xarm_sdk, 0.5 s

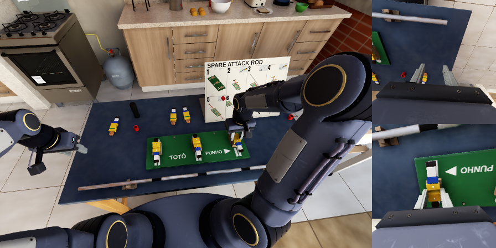R 384 -289 39, -6 -10 -99, 2 100 -10, 31. L 345 354 139, 21 0 -98, 1 100 0, 46. Base. Camera 45 -9 637, 59 -8 -80, -13 -99 0
right.set_servo_cartesian([384.0, -288.5, 39.0, -174.4, -3.2, 178.6])
right.set_gripper_position(242)
left.set_servo_cartesian([344.8, 354.5, 139.4, -179.9, 11.9, 179.7])
left.set_gripper_position(354)
base.move(0.0, 0.0, 0.0)

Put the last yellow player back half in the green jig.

right.set_servo_cartesian([385.6, -287.8, 34.6, -177.8, -1.1, 178.7])
right.set_gripper_position(1)
left.set_servo_cartesian([344.8, 354.6, 139.3, -179.9, 11.9, 179.7])
base.move(0.0, 0.1, 0.0)
